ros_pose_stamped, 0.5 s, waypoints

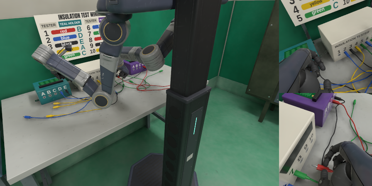R 450 24 53, 41 27 -87, 1 -96 -29, 1, tips 18 34 107, 21 56 109, 6 45 63, -11 44 55, -23 43 51. L 401 336 153, -4 -41 -91, -100 9 0, 12, tips 17 -28 107, 17 -66 108, 6 -43 74, -10 -40 66, -21 -39 60. Base. Camera -491 536 532, 70 -51 -50, -61 -79 -3
right_pose: {position: {x: 0.4502, y: 0.0242, z: 0.0532}, orientation: {x: -0.967, y: 0.026, z: -0.209, w: 0.145}}
right_gripper: {position: 0.0014}
right_thumb: {thumb_x: 0.0180, thumb_y: 0.0343, thumb_z: 0.1075}
right_index: {index_x: 0.0213, index_y: 0.0561, index_z: 0.1095}
right_middle: {middle_x: 0.0062, middle_y: 0.0453, middle_z: 0.0625}
right_ring: {ring_x: -0.0106, ring_y: 0.0436, ring_z: 0.0555}
right_little: {little_x: -0.0226, little_y: 0.0425, little_z: 0.0506}
left_pose: {position: {x: 0.4007, y: 0.3359, z: 0.1529}, orientation: {x: 0.660, y: -0.722, z: 0.140, w: 0.154}}
left_gripper: {position: 0.0121}
left_thumb: {thumb_x: 0.0172, thumb_y: -0.0276, thumb_z: 0.1067}
left_index: {index_x: 0.0175, index_y: -0.0663, index_z: 0.1084}
left_middle: {middle_x: 0.0058, middle_y: -0.0432, middle_z: 0.0735}
left_ring: {ring_x: -0.0100, ring_y: -0.0397, ring_z: 0.0662}
left_little: {little_x: -0.0215, little_y: -0.0388, little_z: 0.0598}
base: {forward: 0.0000, left: 0.0000, turn_left: 0.000}

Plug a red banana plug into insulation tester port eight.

right_pose: {position: {x: 0.4673, y: 0.0256, z: 0.0394}, orientation: {x: -0.967, y: 0.031, z: -0.206, w: 0.146}}
right_gripper: {position: 0.0000}
right_thumb: {thumb_x: 0.0190, thumb_y: 0.0472, thumb_z: 0.1005}
right_index: {index_x: 0.0208, index_y: 0.0440, index_z: 0.1012}
right_middle: {middle_x: 0.0061, middle_y: 0.0453, middle_z: 0.0626}
right_ring: {ring_x: -0.0107, ring_y: 0.0431, ring_z: 0.0553}
right_little: {little_x: -0.0223, little_y: 0.0425, little_z: 0.0509}
left_pose: {position: {x: 0.4006, y: 0.3360, z: 0.1530}, orientation: {x: 0.660, y: -0.722, z: 0.140, w: 0.154}}
left_gripper: {position: 0.0122}
left_index: {index_x: 0.0173, index_y: -0.0665, index_z: 0.1083}
left_middle: {middle_x: 0.0057, middle_y: -0.0433, middle_z: 0.0738}
left_ring: {ring_x: -0.0101, ring_y: -0.0397, ring_z: 0.0656}
left_little: {little_x: -0.0212, little_y: -0.0387, little_z: 0.0598}
base: {forward: 0.0001, left: 0.0001, turn_left: 0.000}
